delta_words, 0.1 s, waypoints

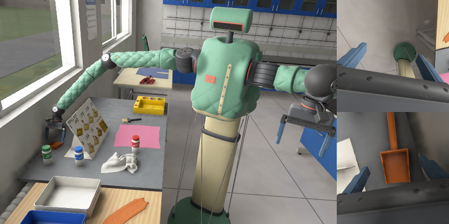R -725 921 1424, -3 88 -47, -99 3 12, 110. L 431 366 618, 0 100 -1, -87 0 50, 110. Base. Camera 978, 3 42 91, 100 -8 0

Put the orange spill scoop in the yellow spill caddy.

R left 1 down 9 near 6 tipaway 0 L right 0 B500500500
